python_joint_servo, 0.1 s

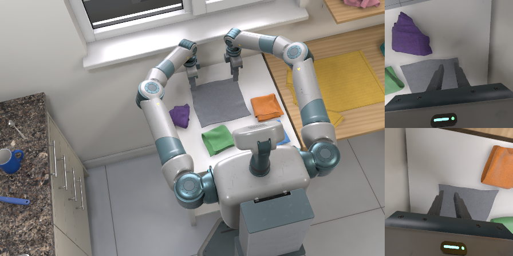R joints 100 12 -120 60 -66 73 131, 751 -111 849, -4 0 -100, -100 0 4, 33. L joints 96 13 -110 59 -74 78 133, 751 102 849, -4 0 -100, 100 0 -4, 33. Torso joints 635. Base. Camera -530 254 2536, 52 -5 -85, -22 -97 -8
right.servo_j([1.739, 0.211, -2.092, 1.042, -1.148, 1.277, 2.291])
right.gripper.move(0.033)
left.servo_j([1.668, 0.227, -1.921, 1.030, -1.290, 1.363, 2.322])
left.gripper.move(0.033)
torso.move(0.635)
base.move(0.000, 0.000, 0.000)

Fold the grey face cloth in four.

right.servo_j([1.715, 0.199, -2.089, 1.004, -1.142, 1.289, 2.259])
left.servo_j([1.647, 0.211, -1.921, 0.994, -1.283, 1.370, 2.302])
